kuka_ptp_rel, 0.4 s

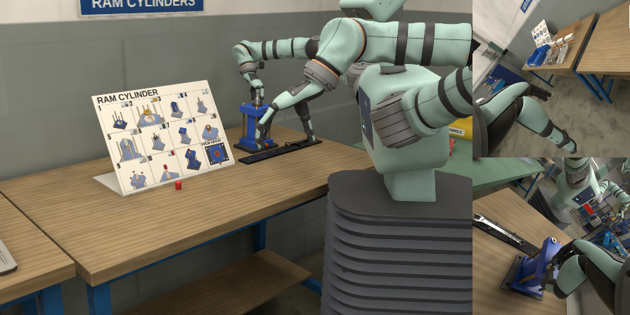R joints 86 91 -88 60 -95 136 0, 424 -520 155, -1 0 -100, -47 88 0, 0, tips 14 30 89, 16 49 90, 6 37 55. L joints 74 147 -50 132 129 -69 57, 328 435 309, 0 0 -100, -94 -35 0, 81, tips 13 10 103, 18 -89 104, 3 -90 105. Torso joints 202. Base. Camera 346 1295 576, 8 -94 -33, -100 -9 1

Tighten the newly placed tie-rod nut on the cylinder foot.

R: PTP_REL {A1 -0.73, A2 0.48, A3 0.75, A4 0.24, A5 1.50, A6 -1.53, A7 2.41}
R: GRIP(0.2)
R: SET_thumb({thumb_x -0.6, thumb_y -7.4, thumb_z 4.1})
R: SET_index({index_x -2.1, index_y 7.4, index_z 3.6})
R: SET_middle({middle_x 0.0, middle_y 1.0, middle_z -1.4})
L: PTP_REL {A1 -0.08, A2 -0.06, A3 0.12, A4 -0.01, A5 0.00, A6 -0.04, A7 0.10}
